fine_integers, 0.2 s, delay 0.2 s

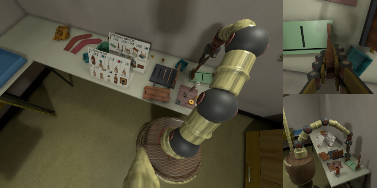R 666 -311 224, -1 1 -100, 12 99 0, 11. Base. Head 2 67. Camera 38 189 986, 39 1 -92, 3 -100 0
66581,-31102,22422,-1908,-31246,-75,1051,0,0,0,278,11659

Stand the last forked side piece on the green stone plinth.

66602,-31109,22321,-1918,-31229,-116,2268,-2,-14,1,278,11659
